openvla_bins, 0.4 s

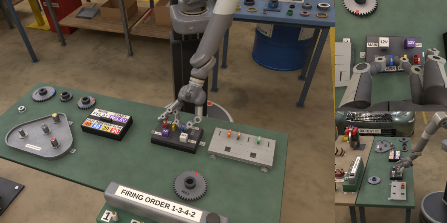R 68 57 1179, -26 94 23, -90 -32 28, 1, tips 0 -13 174, 30 102 174, 0 11 177, -30 95 176. Base. Camera 914, -7 -73 -68

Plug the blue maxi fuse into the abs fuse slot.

129 133 134 131 127 136 0 128 128 128 128 128 128 128 128 128 128 128 128 128 128 128
